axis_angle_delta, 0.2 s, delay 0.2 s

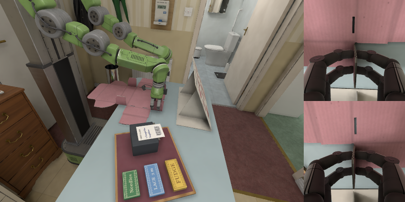R 607 -113 30, 0 0 -100, -1 100 0, 0, tips 18 -7 129, 18 7 130, -18 7 130, -18 -7 130. L 605 119 30, 0 -1 -100, -1 100 -1, 0, tips 18 7 130, 18 -7 130, -18 -7 130, -18 7 130. Base. Camera 673 -740 553, -12 79 -61, 98 19 6

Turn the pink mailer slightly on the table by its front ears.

right position: 0.1 -0.2 -0.1; rotation: -0.92 0.39 -0.07 0.2; thumb: 0.0 1.1 -0.8; index: 0.0 -2.0 -1.4; middle: 0.0 -1.9 -1.4; ring: 0.0 2.0 -1.5
left position: 0.1 0.1 -0.1; rotation: 0.94 0.35 -0.03 0.3; thumb: 0.0 -1.2 -0.8; index: 0.0 1.9 -1.6; middle: 0.0 2.0 -1.5; ring: 0.0 -2.0 -1.5
base: 0.7 9.3 -11.5
